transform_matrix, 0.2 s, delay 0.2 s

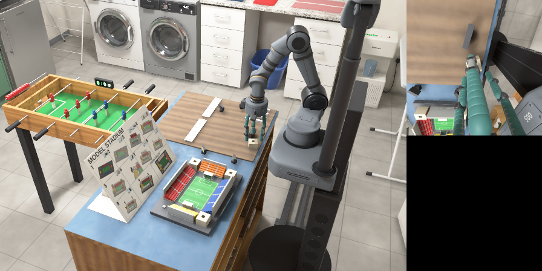R 286 -85 71, -1 1 -100, -62 -78 0, 63. Base. Camera -68 1370 1173, 31 -74 -60, -92 -39 1
matrix: 0.781 -0.624 -0.009 0.286 -0.624 -0.781 0.005 -0.085 -0.010 0.002 -1.000 0.071; gripper: 0.063
base: 0.000 0.000 0.000

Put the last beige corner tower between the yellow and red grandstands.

matrix: 0.782 -0.623 -0.008 0.286 -0.623 -0.782 0.003 -0.085 -0.008 0.002 -1.000 0.068
